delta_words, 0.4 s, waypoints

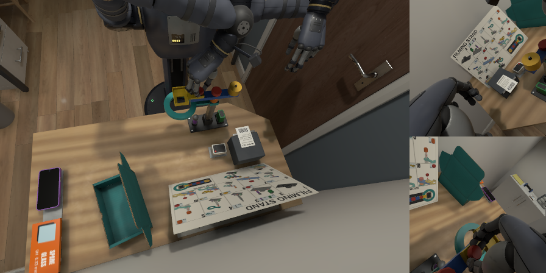R 49 519 368, -2 100 0, -80 -2 -60, 18, tips 15 29 124, 24 62 125, 6 64 125, -10 42 56, -22 42 51. L 339 450 466, 0 100 0, 10 0 99, 56, tips 15 -11 124, 24 -82 126, 6 -82 125, -10 -40 66, -21 -39 60. Base. Camera 784, 11 92 36, 99 -12 0

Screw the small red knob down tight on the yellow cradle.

R near 1 cw 16 close 15t502515496i499493498m500492497r500500500l500500500 L near 1 open 1t500501500i500500500m500500500r500500499l500500500 B500500500
